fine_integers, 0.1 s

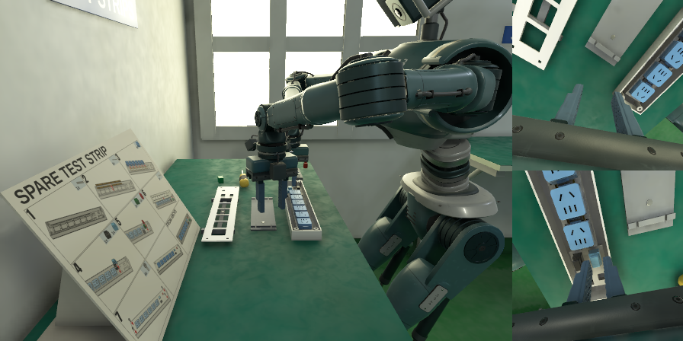R 352 -127 48, 0 1 -100, 100 0 0, 18. L 420 151 87, 0 0 -100, -93 -36 1, 43. Base. Camera 453 887 402, 0 -96 -30, -100 0 0
35178,-12712,4761,-22154,-22175,-17,1779,41992,15107,8693,25810,-17798,-24,4258,0,0,0

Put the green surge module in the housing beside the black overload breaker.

37637,-14142,6061,-23648,-20576,-25,3979,41996,15104,8691,25811,-17797,-23,4258,-5,5,1
